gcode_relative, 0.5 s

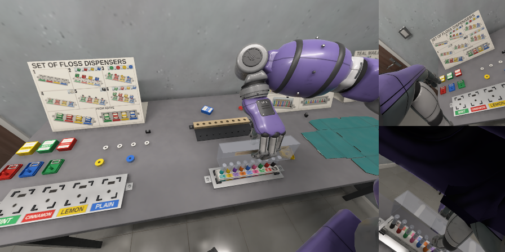R 290 -299 152, -13 2 -99, -96 23 13, 31, tips 15 22 125, 21 68 125, 4 67 125, -12 66 121. L 379 358 322, 0 0 -100, -100 0 0, 96, tips 15 12 123, 21 -106 124, 4 -106 125, -13 -107 122. Base. Head -25 45. Camera 185 -35 440, 64 -31 -70, -43 -90 0

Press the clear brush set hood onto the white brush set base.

T1 G91 G1 X-1.1 Y-1.7 Z-43.8 A-1.1 B-1.5 C1.3 S16.2
